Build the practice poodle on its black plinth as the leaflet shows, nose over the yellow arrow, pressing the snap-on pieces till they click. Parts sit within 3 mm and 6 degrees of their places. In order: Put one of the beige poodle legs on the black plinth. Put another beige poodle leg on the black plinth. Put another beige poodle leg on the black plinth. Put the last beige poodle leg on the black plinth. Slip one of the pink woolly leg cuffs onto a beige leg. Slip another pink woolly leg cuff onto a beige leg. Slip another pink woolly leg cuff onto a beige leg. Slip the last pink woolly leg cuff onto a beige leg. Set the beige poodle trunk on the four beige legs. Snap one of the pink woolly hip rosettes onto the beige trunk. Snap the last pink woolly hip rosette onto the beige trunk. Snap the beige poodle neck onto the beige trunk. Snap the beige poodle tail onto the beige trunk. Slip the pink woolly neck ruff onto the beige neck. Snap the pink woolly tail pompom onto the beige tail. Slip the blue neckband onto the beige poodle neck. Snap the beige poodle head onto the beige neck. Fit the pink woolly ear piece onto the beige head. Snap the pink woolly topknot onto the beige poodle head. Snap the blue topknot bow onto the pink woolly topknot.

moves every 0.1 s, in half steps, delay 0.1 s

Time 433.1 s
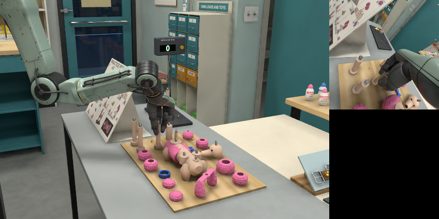C518 R500617537500600499540500592011t520538649i531569650m508568651r486548580e409575524

Rt501512497i499498499m499497498r500500497
Rt501513497i499498498m499496498r500500496
R500490500t501509498
R500472500t501507498i499496498r500500497
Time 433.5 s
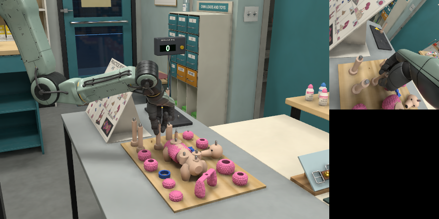C518 R500617537500600499540500592009t520540648i531569650m508568650r486548577e409575524

R501450508500496500500r500500497
R505430520500492500500r500500497
R512420541501488502500t500508498i499495499r500501497
R520420568501484502500t500509498r500501497
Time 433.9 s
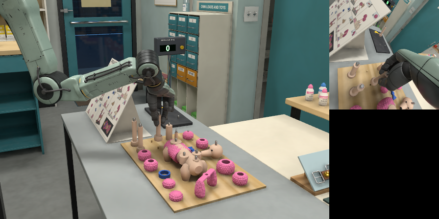C518 R500606539501600499538500593009t520540648i530569650m508567650r486548573e412574523

R524428588498480501500t501510497i499494498m500495498r500501497
R528440600500478500500t501511497r500501497
R530454605503478501500
R530466609501478502500r500501498
